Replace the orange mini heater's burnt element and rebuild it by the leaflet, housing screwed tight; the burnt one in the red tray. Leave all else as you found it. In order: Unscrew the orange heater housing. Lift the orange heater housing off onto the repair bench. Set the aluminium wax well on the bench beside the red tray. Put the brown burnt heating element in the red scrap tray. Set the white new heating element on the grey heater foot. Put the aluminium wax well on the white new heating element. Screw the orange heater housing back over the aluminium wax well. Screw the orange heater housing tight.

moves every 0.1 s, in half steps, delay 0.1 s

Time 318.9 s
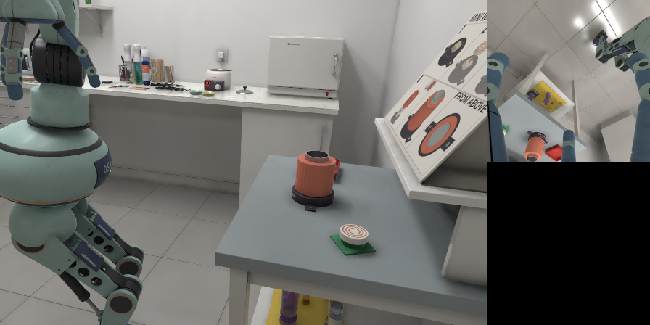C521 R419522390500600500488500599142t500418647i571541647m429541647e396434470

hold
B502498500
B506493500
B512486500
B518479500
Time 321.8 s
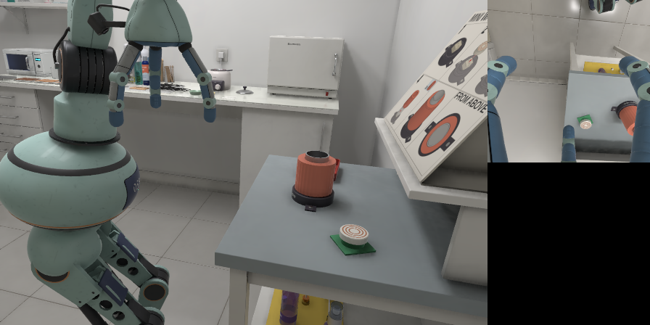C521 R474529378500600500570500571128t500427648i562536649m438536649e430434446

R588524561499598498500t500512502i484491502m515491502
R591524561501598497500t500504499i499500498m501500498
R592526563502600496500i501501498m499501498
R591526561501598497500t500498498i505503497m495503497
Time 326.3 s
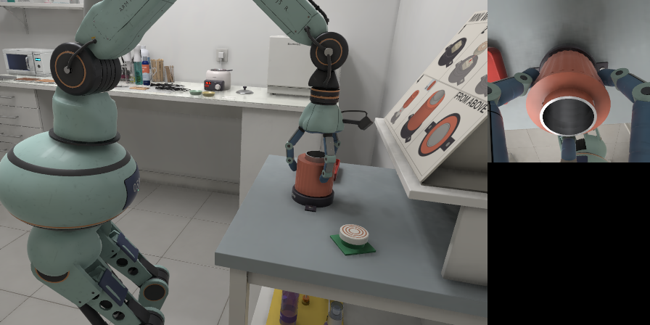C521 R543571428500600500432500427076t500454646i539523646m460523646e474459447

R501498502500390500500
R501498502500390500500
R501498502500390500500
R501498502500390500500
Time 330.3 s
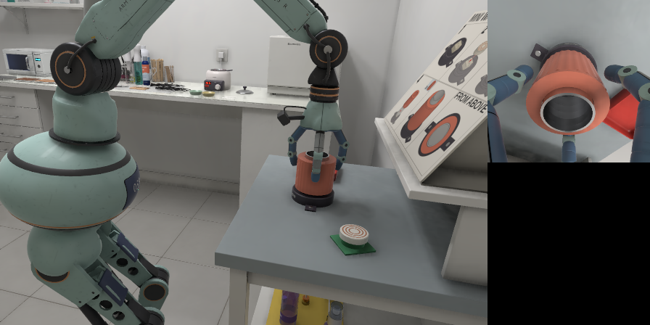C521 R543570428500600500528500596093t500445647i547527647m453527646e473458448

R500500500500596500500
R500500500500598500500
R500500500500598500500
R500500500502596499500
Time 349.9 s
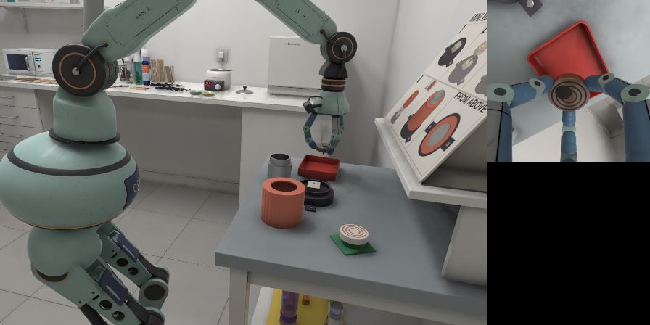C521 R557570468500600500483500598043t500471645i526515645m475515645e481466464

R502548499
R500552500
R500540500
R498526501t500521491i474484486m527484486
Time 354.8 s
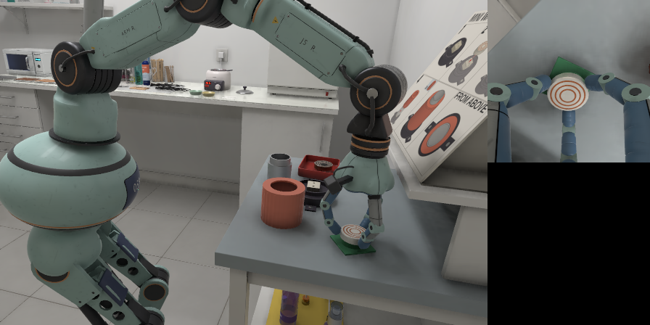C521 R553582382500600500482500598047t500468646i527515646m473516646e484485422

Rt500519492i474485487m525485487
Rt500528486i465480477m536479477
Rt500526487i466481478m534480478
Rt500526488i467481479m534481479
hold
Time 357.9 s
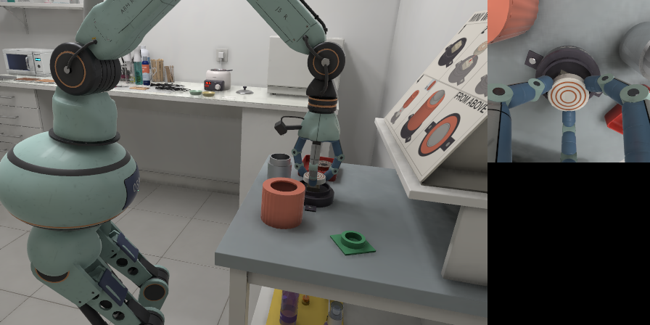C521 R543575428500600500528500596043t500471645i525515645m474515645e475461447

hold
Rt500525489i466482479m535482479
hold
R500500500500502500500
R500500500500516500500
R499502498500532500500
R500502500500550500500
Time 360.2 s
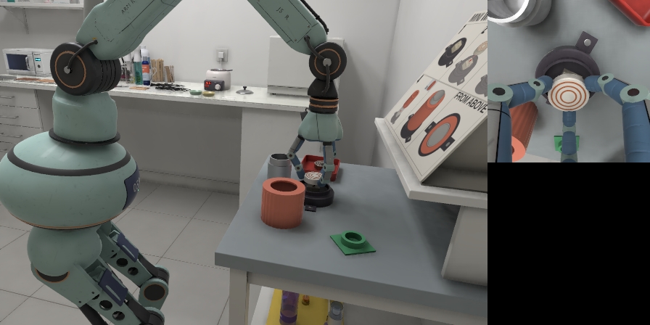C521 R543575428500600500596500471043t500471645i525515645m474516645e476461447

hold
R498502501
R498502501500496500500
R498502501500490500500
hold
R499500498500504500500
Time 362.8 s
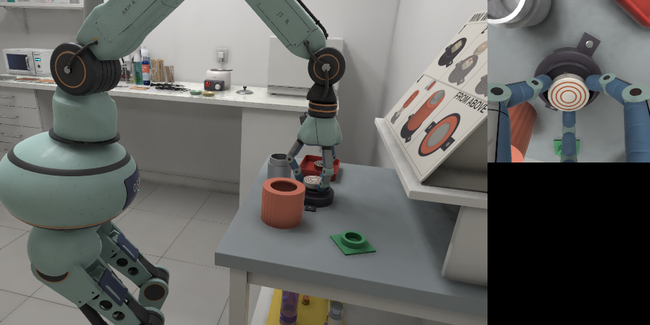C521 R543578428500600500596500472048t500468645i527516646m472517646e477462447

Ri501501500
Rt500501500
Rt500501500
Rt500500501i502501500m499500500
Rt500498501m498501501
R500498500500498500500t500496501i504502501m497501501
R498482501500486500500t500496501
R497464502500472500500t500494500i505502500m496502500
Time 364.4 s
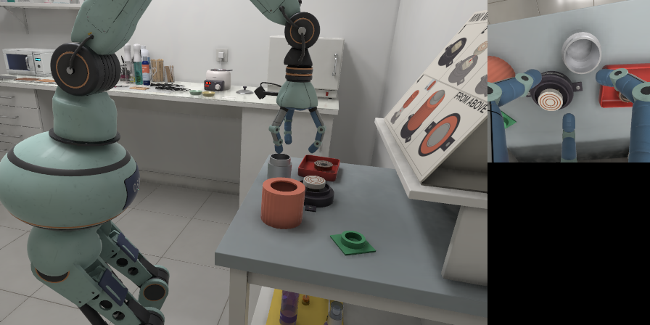C521 R530562445501600499574500567073t500455646i539522646m461523647e461447456

R485504520501480502500
R496502505
R500500500501500502500
hold
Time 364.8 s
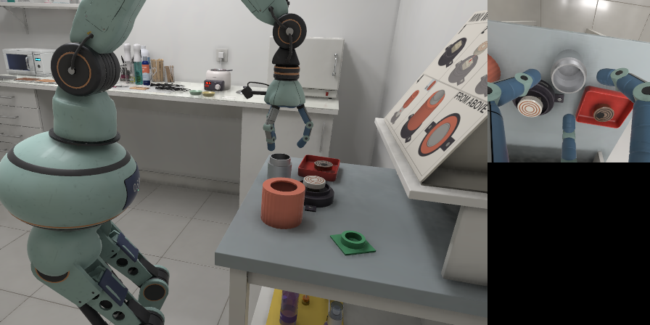C521 R526562451500600500559500580075t500455646i539523646m461523647e458445458

R500504500
R500520500
R500540500
R500556500t500506500i492496499m508495499
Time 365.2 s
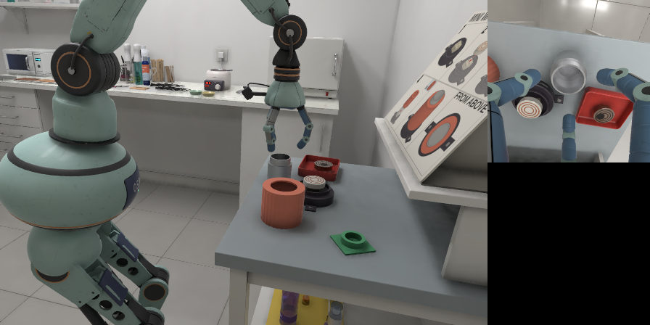C521 R525564451500600500559500580075t500455646i539523646m461523647e459446458

R500562500t500503500i497498500m503498500
R500552500t500510499i488493498m512493498
R500536500t500500501i501500500m499501500
R500518500i502501501
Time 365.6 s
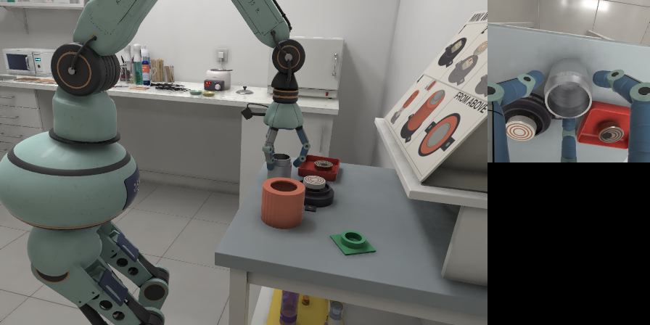C521 R525576451499600500560500580064t500459646i534520646m466520646e466451457

R500506500t500496500m495503501
Rt500498500
Rt500506500i496498500m504498501
Rt500506500m504497500
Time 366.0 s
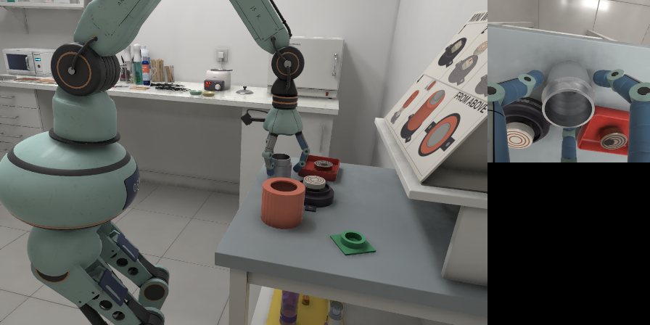C521 R525579451500600500560500580067t500458647i536521647m464521646e467452457

Ri495497500m504497500
Rt500502500i495497500m505497500
Rt500501500i495497500
Rt500502500i498499500m501499500
Rt500513496i485491494m515491494
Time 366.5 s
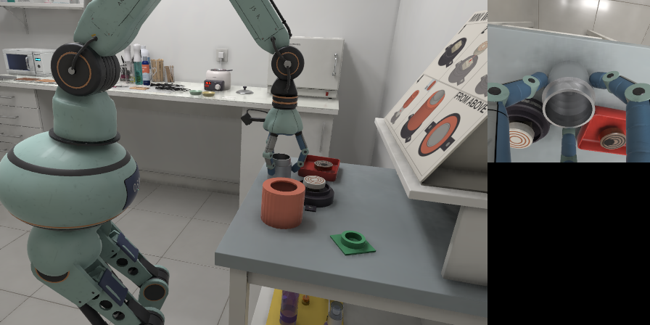C521 R526578451500600500560500580055t500464647i531518647m469518647e467452457

Rt500525491i471484486m528484486
Rt500531487i464479479m536479480
Rt500529487i466480480m534480481
Rt500528488i466480481
Ri467481482m533480482
Rt500527489
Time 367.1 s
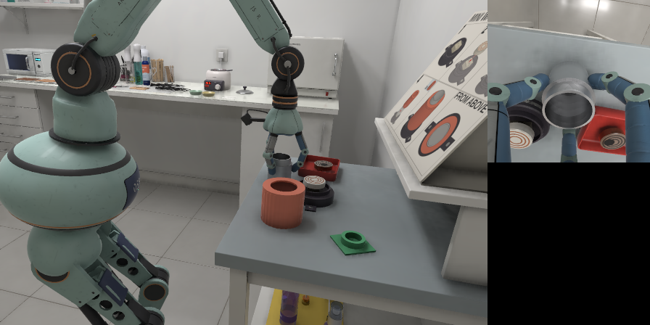C521 R526579451500600500560500580052t500466646i529517646m470518646e467452457

R499496498
R501480497
R504460495500494500500
R518444477500478500500
R534438457500462500500
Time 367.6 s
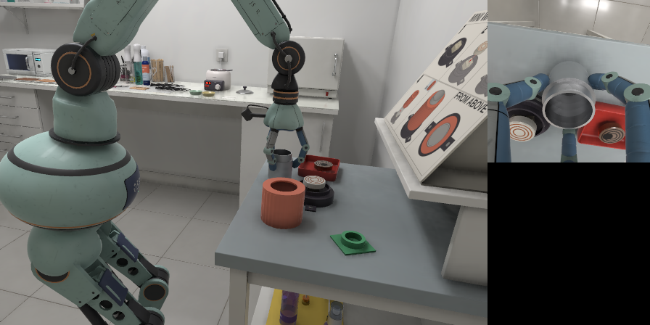C521 R526574450500600500558500581052t500466646i529517646m470518646e465450457

R547448438500446500500
R555468428500438500500
R556484427500436500500
R549496434500442500500
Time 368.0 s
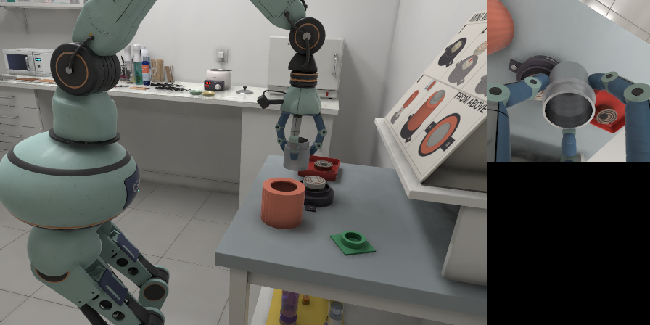C521 R535564438500600500524500597052t500466646i529517646m470518646e466451453

R532510458499462498500
R515520480497482499500
R504514495
hold
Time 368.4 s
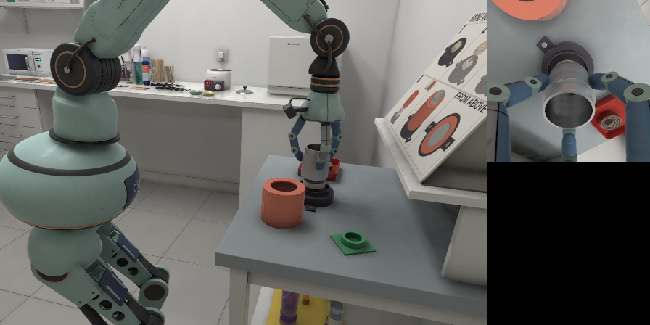C521 R543565428499600500494500600052t500466646i529517646m470518646e472457448

hold
R498502501
R498506501
R500508500m532479482
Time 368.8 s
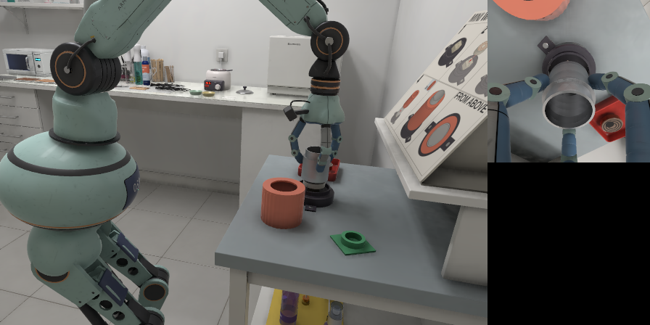C521 R543566428500600500494500600052t500466646i529517646m470518646e472457448

R500510500
R500508500
R501506502t500521492i474485488m526483488
R500504500t500507498i491495497m509494497
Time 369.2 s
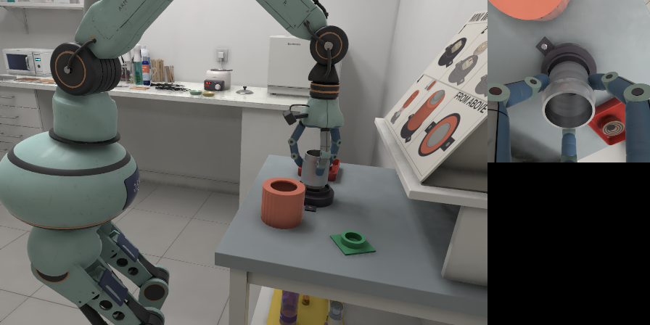C521 R543568428500600500494500600052t500466646i529517646m470518646e473458448

Rt500499500i501500500m499501500
Rt500497500i503501500m497502500
Rt500496500i504502500m497502500
hold
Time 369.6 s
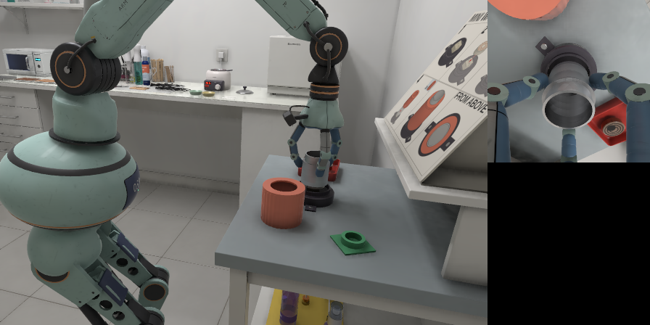C521 R543569428500600500494500600057t500464646i531518646m468519646e473458448

hold
Rt500499500i502501500m499501500
Rt500499500m499500500
Rm499500500
Rt500499500
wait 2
R500480500500492500500t500498500i502501500m498501500
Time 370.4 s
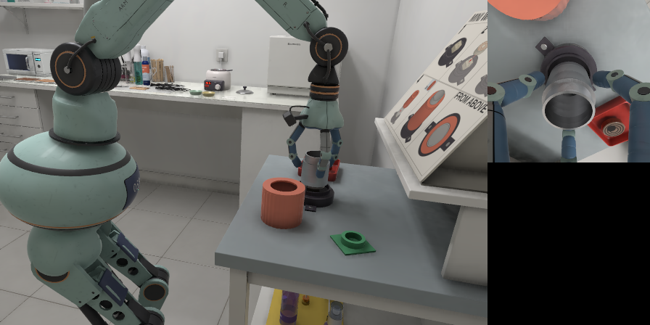C521 R543569428500600500494500600064t500460646i535520646m465520646e473458448

R500458500500484500500t500496500i504502500m496502500
R496442498500478500500t500496501
R492436491500474500500t500494501i505503501m495503501
R485448481500472500500
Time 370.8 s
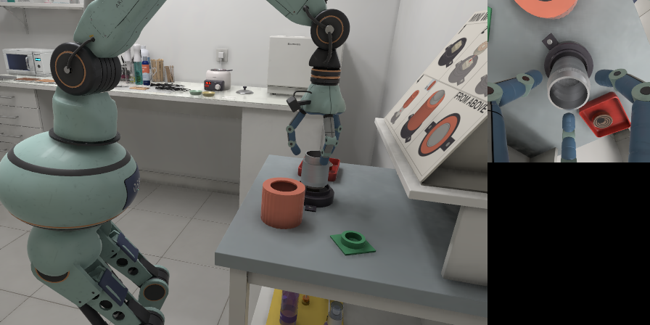C521 R542559428500600500481500598071t500456646i538522646m462522646e470455448

R479468473501474502500t500495500i505503500m495503500
R473486468501476502500
R469496463500478500500t500495500i505503500m495503500
R467504459500478500500
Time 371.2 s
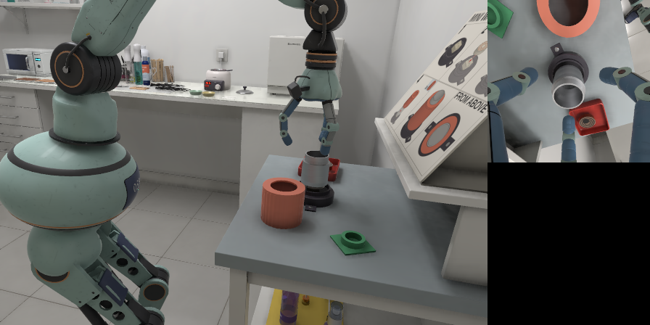C521 R537553422500600500463500593082t500451647i543525647m457525647e465451447

R466508458500478500500t500495500i505503500m495503500
R463514457500480500500t500496500
R463518457498480501500t500495500i504503500m495503500
R463520457498480501500i503502500
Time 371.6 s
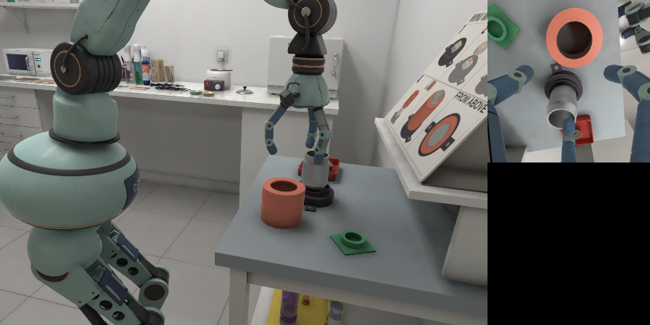C521 R530555412500600500449500586093t500445647i547527647m453527647e461449444

R466520458500482500500t500496500i503502500m497502500
R474516467500486500500
R481510479500492500500
R492504491
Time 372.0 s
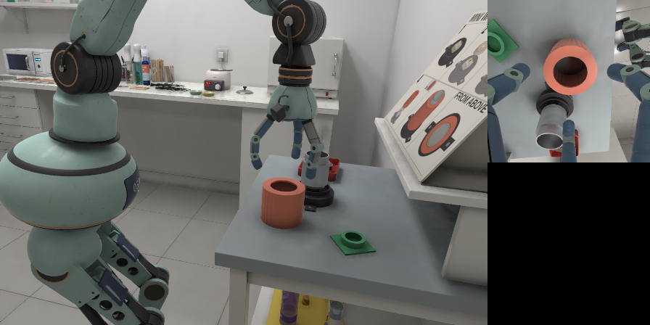C521 R523559404500600501439500579101t500441647i550529647m450529647e460449441

hold
R500500500
hold
R500504500
R500522500
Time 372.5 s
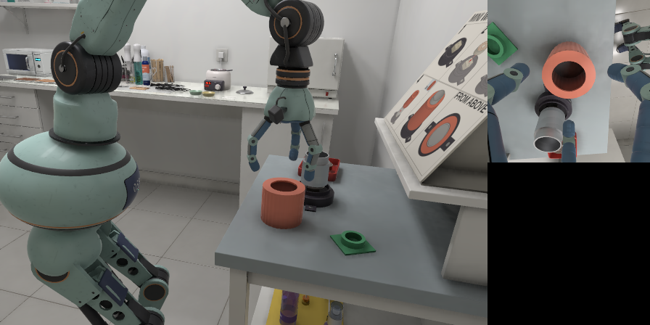C521 R523559404500600500438500579101t500441647i551530647m449529647e460449440

R500542500t500503500
R502558499t500507500i495497500m506497500
R502566499t500504500i497498500m503498500
R500558500t500508500i490494500m510494500
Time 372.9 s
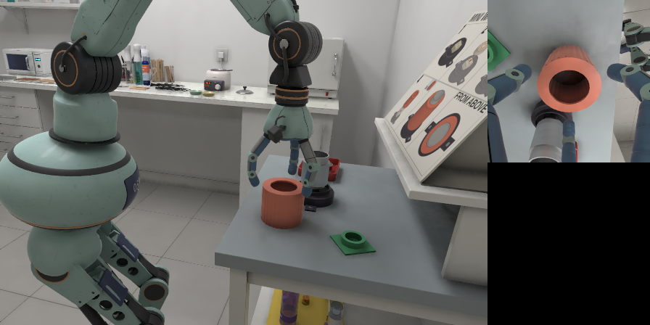C521 R523569404500600500438500579096t500445647i549528647m451528647e463452438

R500540500t500499500i500499500m500499500
R500520500t500505499i490494499m510494499
Rt500497500i504502500m496502500
Ri503502500
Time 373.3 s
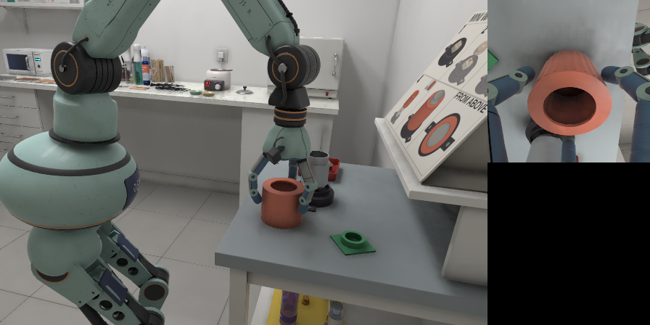C521 R523577404500600500438500579083t500449647i543524646m458524646e467456436

Rt500505500i500501500m500501500
Rt500503500i495498500m505498500
Rt500513498i482489497m519489497
Rt500505500i496497500m504497500
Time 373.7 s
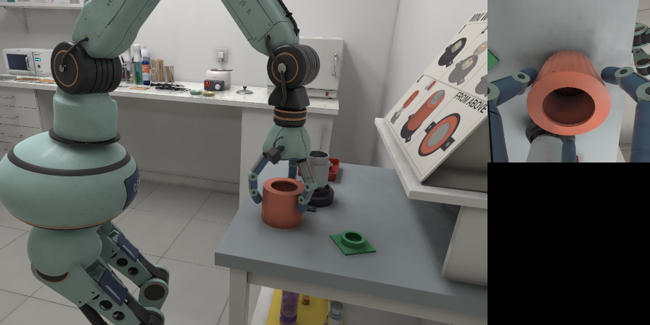C521 R523577404500600500438500579082t500451647i543525647m458525647e467455436

Rt500504500i496498500m504498500
Rt500516497i481490496m519490496
Rt500528493i466481488m533481488
Rt500533490i460477483m539477483
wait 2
R500480500t500531491i462476484
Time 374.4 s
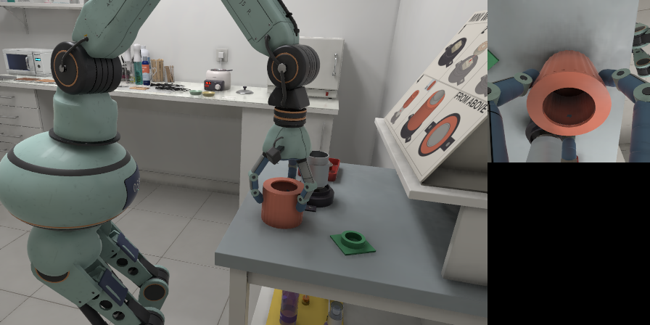C521 R523577404500600500438500579076t500454646i539524646m461523646e467456436

R500454500500498500500
R499428503
R503410505
R510402510498498501500
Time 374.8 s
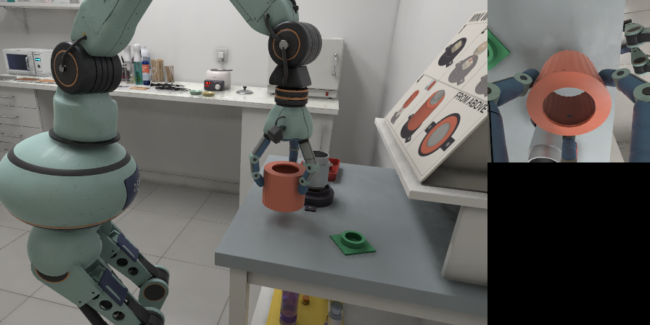C521 R523565404501600500438500578076t500454646i540524646m461523646e463452438

R514400517499494503500
R525406529501490502500
R536418541500488500500
R549438556500482500500
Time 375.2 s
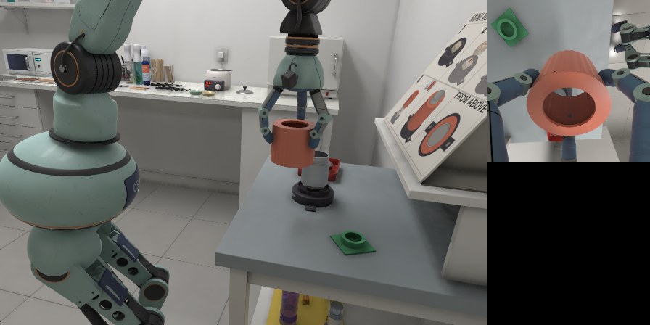C521 R527544409500600500433500575076t500454646i540524646m461523646e456446444

R558462569500478500500
R558496569501480502500
R551528560503482501500
R537562543502486499500
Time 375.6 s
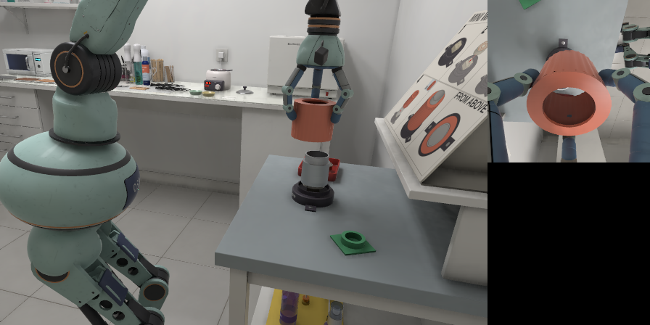C521 R539539423499600499423500564076t500454646i540524646m461523646e460447448

R523588526502492499500
R511596512502496499500
R502594503
R500572500
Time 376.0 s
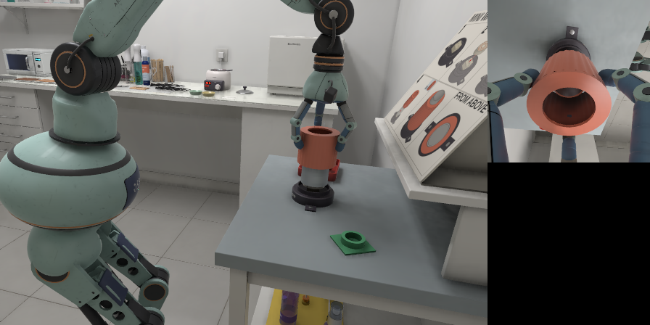C521 R543557428499600500419499559076t500454646i540524646m461523646e468453449

R500548500499500498500i462475483m539478483
R498522501
hold
R500500500
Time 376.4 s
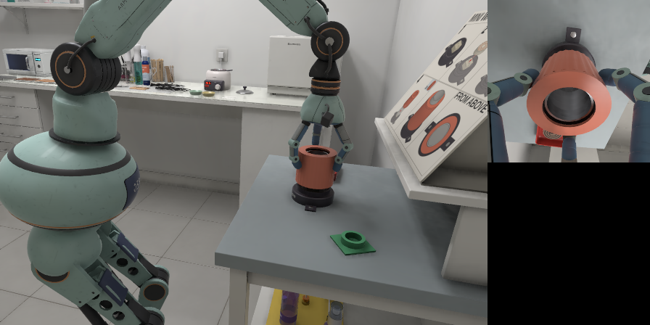C521 R543566428500600500419500559076t500454646i540524646m461523646e472457448

hold
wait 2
R500502500
R500504500
R500508500
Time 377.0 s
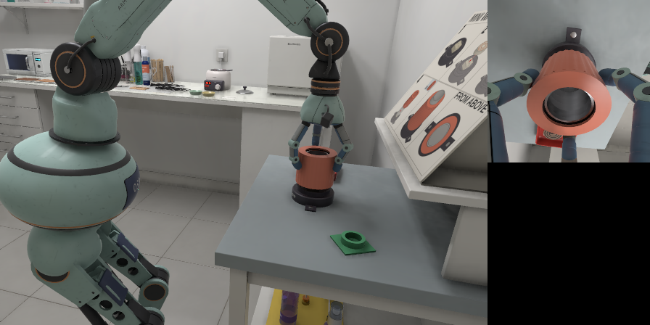C521 R543567428500600500419500559076t500454646i540524646m461523646e472457448

R500510500
R500510500
R500510500
R500508500
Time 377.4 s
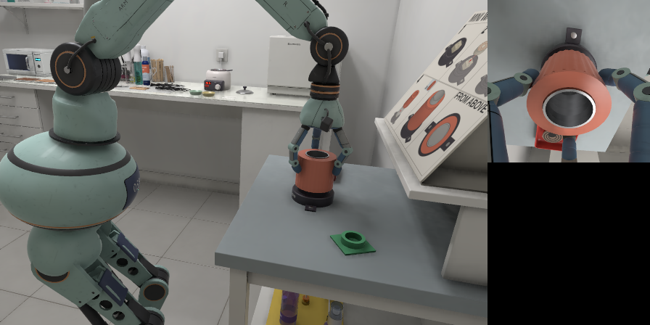C521 R543569428500600500420500559076t500454646i540524646m461523646e473458448

hold
R500500500
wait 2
R500502500500522500500
R500502500500546500500
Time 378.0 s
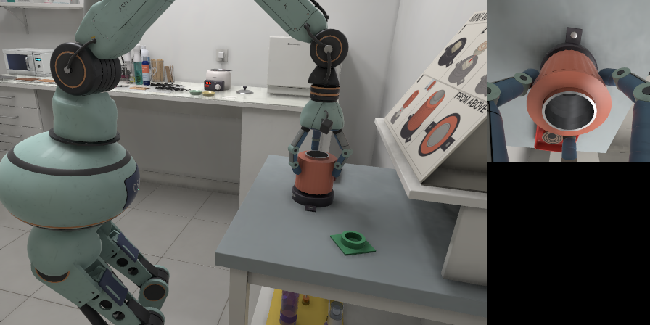C521 R543569428500600500421500561076t500454646i540523646m462523646e473458448

R500502500500568500500i461476483m537477484
R500502500500586500500
R500502500500598500500
R500502500500604500500
